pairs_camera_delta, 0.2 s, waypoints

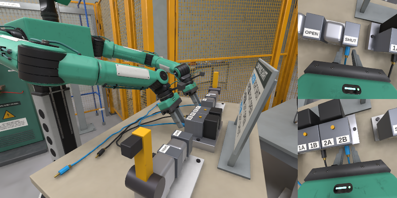R 137 101 599, 50 87 7, -53 37 -76, 27. L 276 29 804, 44 90 -1, -54 26 -80, 30. Camera 352, -5 -95 -30

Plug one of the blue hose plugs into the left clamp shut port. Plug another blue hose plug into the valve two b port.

R: position x=-8 y=-14 z=+0 rotation rx=+0.1 ry=-0.4 rz=-0.1 grip=+7 | L: position x=-6 y=-13 z=+1 rotation rx=-0.1 ry=+0.2 rz=-0.1 grip=+5
